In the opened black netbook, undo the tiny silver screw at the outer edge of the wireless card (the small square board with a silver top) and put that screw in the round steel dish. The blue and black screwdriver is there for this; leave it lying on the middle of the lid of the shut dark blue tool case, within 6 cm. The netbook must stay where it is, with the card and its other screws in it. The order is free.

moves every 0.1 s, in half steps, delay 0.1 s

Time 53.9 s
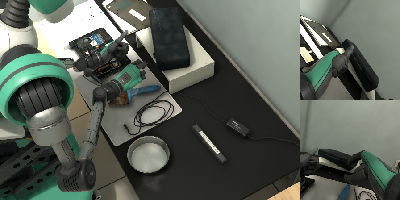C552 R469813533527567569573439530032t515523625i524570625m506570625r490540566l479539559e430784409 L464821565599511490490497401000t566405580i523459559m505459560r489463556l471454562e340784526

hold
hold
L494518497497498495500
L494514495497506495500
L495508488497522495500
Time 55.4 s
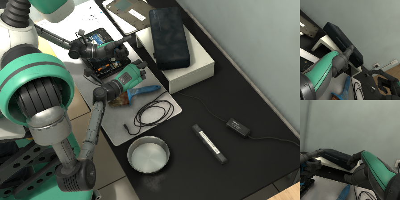C552 R469813533527567569573439530032t515523625i524570625m506570625r490540566l479539559e430784409 L458820553568508428428496431000t566405580i523458559m505459561r488463556l471454561e344765576

L479504487499542499500
L479506487500542500500
L480504490499542501500
L478504494497542500500
L477504496497542500500
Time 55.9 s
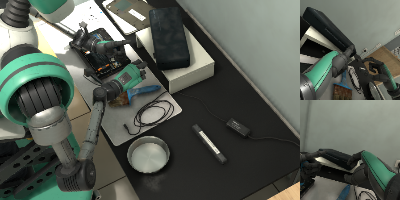C552 R469813533527567569573439530032t515523625i524570625m506570625r490540566l479539559e430784409 L452820550538508408408496462000t566405580i523458559m505459561r488463556l471454561e353758584

L477506496499544501500
L477504496499544501500
L477504498499542501500
L480504501497534500500
hold
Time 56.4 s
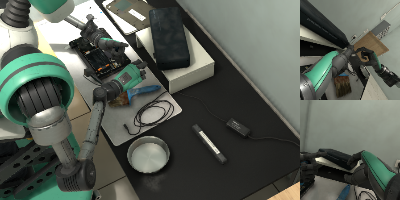C552 R469813533527567569573439530032t515523625i524570625m506570625r490540566l479539559e430784409 L445820549503507400400496497000t566405580i523458559m505459561r488463556l471454561e364758586

hold
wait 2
L497508500
L500510500499498501500
L506512500499484501500
L514514499499468501500
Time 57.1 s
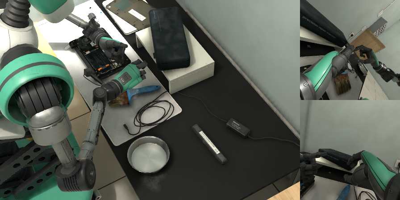C552 R469813533527567569573439530032t515523625i524570625m506570625r490540566l479539559e430784409 L445820549503508400400497497000t566405580i523458559m505459561r488463556l471454561e363758586

L517514502497460503500
L516514503496460502500
L515512508494458500500
L516514509493458502500
L518514510493458502500
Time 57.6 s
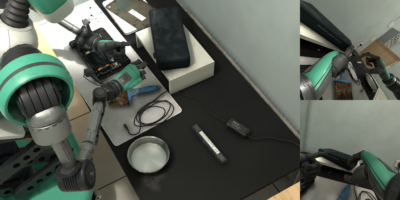C552 R469814533527567569573439530032t515523625i524570625m506570625r490540566l479539559e430784409 L452821549537510408407497463000t566405580i523458559m505459561r489463556l471454561e353759584

L515516511494458500500
L511514512493458499500
L512514513493456499500r499498497
L514516515493456499500
L511516515493456499500
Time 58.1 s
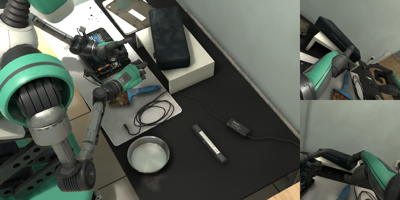C552 R469813533527567569573439530032t515523625i524570625m506570625r490540566l479539559e430784409 L458821553568510427427497432000t566405580i523458559m505459560r488464555l471454561e343766574

L508516515494456497500m500497496r500498497
L507518517494456497500
L505518515494458497500
L504518517494458497500
L501518520493456496500
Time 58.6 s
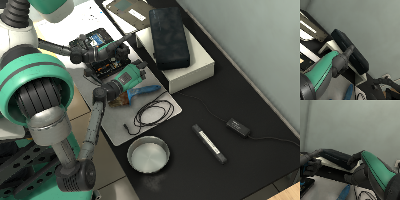C552 R469813533527567569573439530032t515523625i524570625m506570625r490540566l479539559e430784409 L463821558589511456456497410000t566405580i523459559m505459560r488464555l471454561e336778551

L501518520493456496500
L501518517496456496500
L498518517496458496500
L496518510496472496500
hold
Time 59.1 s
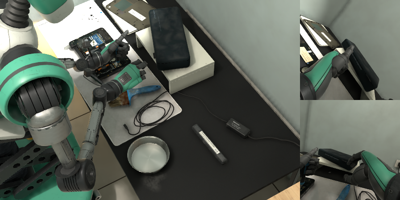C552 R469813533527567569573439530032t515523625i524570625m506570625r490540566l479539559e430784409 L465821565599511490491497400000t566405580i523459559m505459560r488464555l471454561e342785523

hold
hold
L494516497495502493500
L492512491495516493500
L493508481497530495500
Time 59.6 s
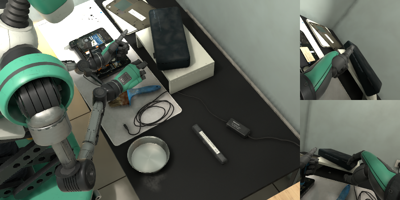C552 R469813533527567569573439530032t515523625i524570625m506570625r490540566l479539559e430784409 L465820565599511490490496401000t566405580i523459559m505459560r488464555l471454561e340784526

L492504479497538495500
L492502479497540495500
L489502479497540495500
L487502478498542496500
L485502481497542497500r500498497l499500499
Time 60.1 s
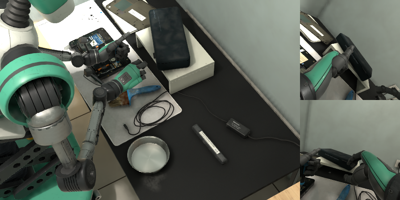C552 R469813533527567569573439530032t515523625i524570625m506570625r490540566l479539559e430785409 L462820558590509457457496410000t566405580i523459559m505459560r488464555l471454561e336776556

L488504484497540500500
L485504484497540500500
L482504484499542499500l500500499
L481504485499542499500
L481504488497542500500
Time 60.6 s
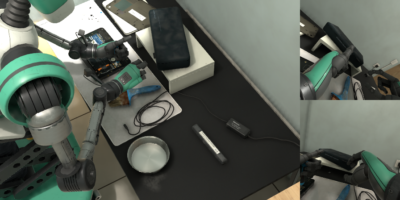C552 R469813533527567569573439530032t515523625i524570625m506570625r490540566l479539559e430784409 L458820553568508427427497431000t566405580i523459559m505459560r488464555l471454560e345764577

L480504490497542500500
L480506490499542501500
L478506491499542501500
L478504494499542501500
L477504496497542500500
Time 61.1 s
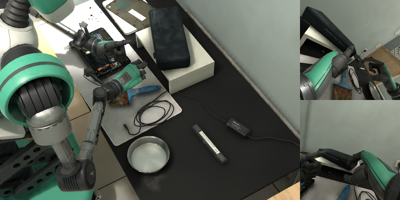C552 R469813533527567569573439530032t515523625i524570625m506570625r490540566l479539559e430784409 L452820549537508408407496462000t566405580i523458559m505459560r488464555l471454560e354758585

L477504496497542500500
L476506497500542500500
L477504498500540500500
L486504501499526501500
hold
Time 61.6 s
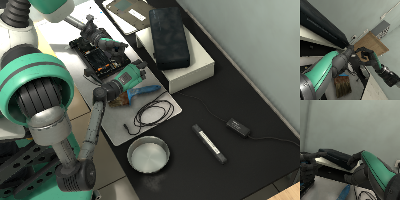C552 R469814533527567569573439530032t515523625i524570625m506570625r490540566l479539559e430784409 L445820548503508400400497497000t566405580i523458559m505459560r488464555l471454560e364758586

hold
hold
Le511494502
Le519488509
Le523484510
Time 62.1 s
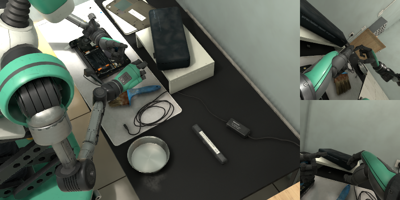C552 R469813533527567569573439530032t515523625i524570625m506570625r490540566l479539559e430784409 L445820548501508400400496499000t566405580i523458559m505459560r488464555l471454560e366756587

Le523484510
Le525486509
L499504499e526486507
Le523488504
hold
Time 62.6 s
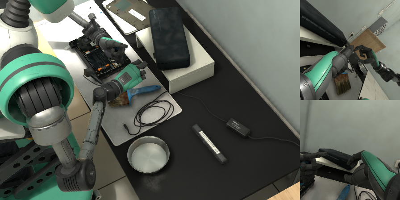C552 R469813533527567569573439530032t515523625i524570625m506570625r490540566l479539559e430784409 L445820548501508400400496499000t566405580i523458559m505459560r488464555l471454560e372751589

L499504501
hold
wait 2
L499508499
L500510497
L505512497499486501500
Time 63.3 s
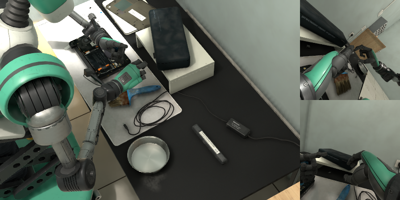C552 R469813533527567569573439530032t515523625i524570625m506570625r490540566l479539559e430784409 L445820548501508400400497499000t566405580i523458559m505459560r488464555l471454560e372751589

L513512501496470502500
L517512505496460502500
L519514503496458502500l500500499
L516512506494458500500
L516512509493458502500
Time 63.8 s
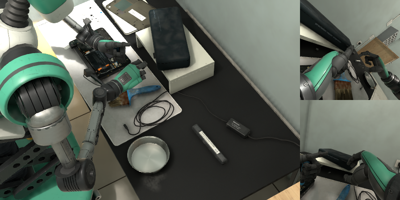C552 R469813533527567569573439530032t515523625i524570625m506570625r490540566l479539559e430784409 L451821549532510406406497467000t566405580i523458559m505459560r488464554l471454560e363752589

L516514509493458502500
L516514509494458500500
L513514512493456499500
L512514513493456499500r500498497l500500499
L511514515493456499500
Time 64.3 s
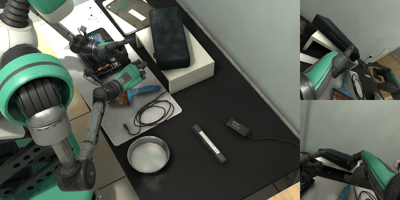C552 R469813533527567569573439530032t515523625i524570625m506570625r490540566l479539559e430784409 L458821552564510424424497435000t566405580i523459559m505459560r488464554l471454560e354756585

L512516516493456499500
L511516515493456499500
L508516515494456497500
L505514518493456496500
L505516518493456496500
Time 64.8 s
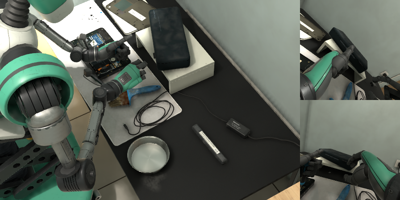C552 R469813533527567569573439530032t515523625i524570625m506570625r490540566l479539559e430784409 L462821558588510453453497412000t566405580i523459559m505459560r488464554l471455559e349764578

L504516517493458496500
L502516515494458497500
L500514518494456495500
L501516520494456495500
L498516511494470495500
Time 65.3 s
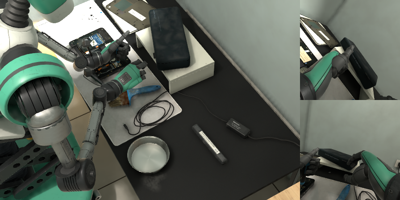C552 R469813533527567569573439530032t515523625i524570625m506570625r490540566l479539559e430784409 L465821564599511487487497401000t566405580i523459559m505459560r488464554l471455559e349773568

hold
Ll500500499
hold
hold
L492510491495512493500
L492508482495528493500
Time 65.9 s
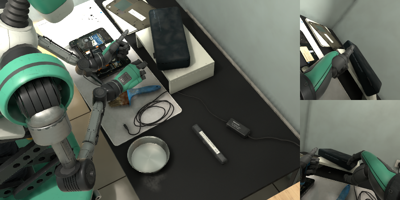C552 R469813533527567569573439530032t515523625i524570625m506570625r490540566l479539559e430784409 L465821565599511491491496400000t566405580i523459559m505459560r488464554l471455559e349773568

L492506476495538493500r500498497
L490504475497540495500
L487504478497540495500
L486504480496540496500
L486504480497540497500
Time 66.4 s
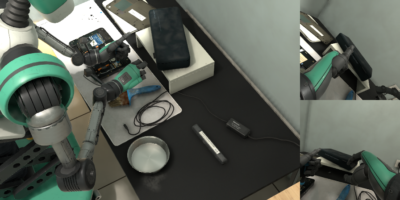C552 R469813533527567569573439530032t515523625i524570625m506570625r490540566l479539559e430784409 L463820559590509457458496410000t566405580i523459559m505459560r488464554l471455559e348765577

L486504480497540497500m500497496
L483504482496542499500
L483504482497542500500
L481504483499542499500
L479504484499542499500
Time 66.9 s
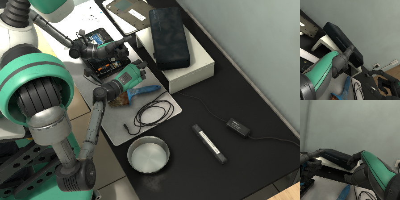C552 R469813533527567569573439530032t515523625i524570625m506570625r490540566l479539559e430784409 L458820553569508428428496431000t566405580i523459559m505459560r488464554l471455559e352758584

L479504487497542500500
L478504488497542500500
L478506491499542501500
L478506491499542501500
L477504496497542500500
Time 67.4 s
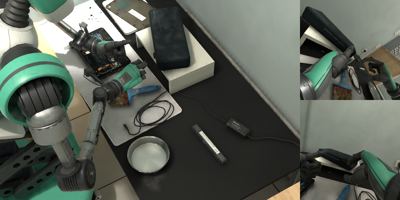C552 R469813533527567569573439530032t515523625i524570625m506570625r490540566l479539559e430784409 L452820549538508408408497462000t566405580i523459559m505459560r488464554l471455559e360754588

L476504497497542500500
L477504496499542501500
L477504498499540501500
L486504501499526501500
L492504500499512501500
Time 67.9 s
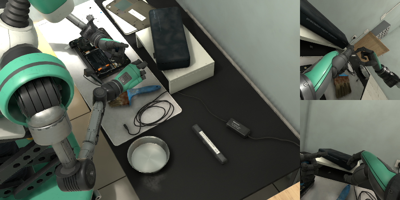C552 R469814533527567569573439530032t515523625i524570625m506570625r490540566l479539559e430784409 L445820548503508400400496496000t566405580i523459559m505459560r488464554l471455559e369753588

hold
L499504501
hold
hold
L500508500
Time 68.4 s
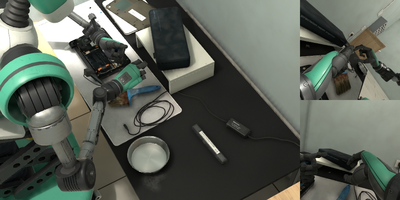C552 R469813533527567569573439530032t515523625i524570625m506570625r490540566l479539559e430784409 L445820548500508400400496499000t566405580i523459559m505459560r488464554l471455559e370753588

L501510499499498501500
L507512498499484501500
L514512502496468502500
L517512505496460502500
L517514505496460502500
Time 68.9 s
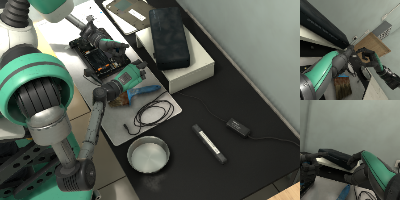C552 R469813533527567569573439530032t515523625i524570625m506570625r490540566l479539559e430784409 L449821548519509402402497481000t566405580i523458559m505459560r488464554l471455559e365753588

L517512508494458500500
L516514509494458500500
L515514511494458500500
L515514511494458500500
L514514515493456499500
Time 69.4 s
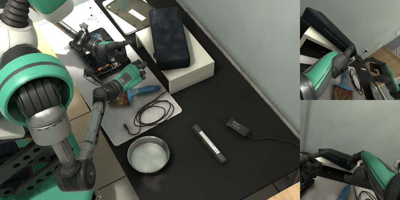C552 R469813533527567569573439530032t515523625i524570625m506570625r490540566l479539559e430784409 L456821550552510415415497447000t566405580i523459559m505459560r488465553l471455559e355756586

L514514515493456499500
L512514516493456499500
L511516515493458499500
L509516516493458499500
L507516517494456497500
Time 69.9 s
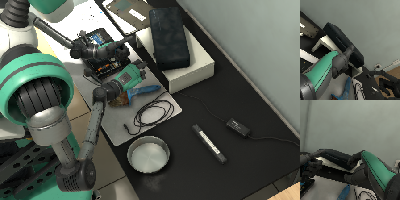C552 R469813533527567569573439530032t515523625i524570625m506570625r490540566l479539559e430784409 L461821555579510440440497420000t566405580i523459559m505460560r488465553l471455559e347764578

L505516518494456497500
L505518518494456497500
L504516520493456496500
L501516520494456495500
L500516521494456495500
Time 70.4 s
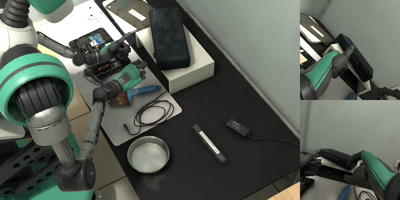C552 R469813533527567569573439530032t515523625i524570625m506570625r490540566l479539559e430784409 L464821562596511473473497404000t566405580i523459559m505460560r488465553l471455559e344773565

L500518518496458496500
L498518511496470496500
L495516503495486493500
hold
hold
